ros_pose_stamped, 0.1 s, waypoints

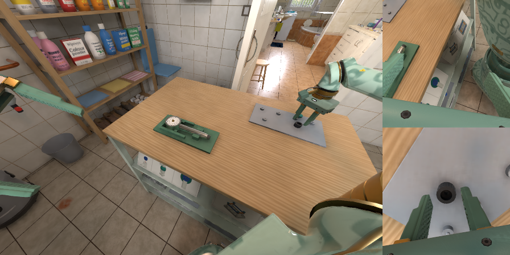R 362 -668 50, -1 1 -100, 100 -7 -1, 40. L 385 99 280, -30 -75 -60, -70 59 -40, 110. Base. Camera 194 -36 432, 63 -31 -71, -44 -90 0
right_pose: {position: {x: 0.3621, y: -0.6681, z: 0.0499}, orientation: {x: -0.732, y: -0.681, z: 0.000, w: 0.010}}
right_gripper: {position: 0.0397}
left_pose: {position: {x: 0.3854, y: 0.0992, z: 0.2796}, orientation: {x: 0.297, y: -0.842, z: 0.339, w: 0.295}}
left_gripper: {position: 0.1100}
base: {forward: 0.0000, left: 0.0000, turn_left: 0.000}

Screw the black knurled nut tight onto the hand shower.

right_pose: {position: {x: 0.3613, y: -0.6699, z: 0.0459}, orientation: {x: -0.735, y: -0.678, z: 0.001, w: 0.010}}
left_pose: {position: {x: 0.3855, y: 0.0995, z: 0.2797}, orientation: {x: 0.297, y: -0.843, z: 0.339, w: 0.295}}
base: {forward: 0.0001, left: 0.0001, turn_left: 0.000}
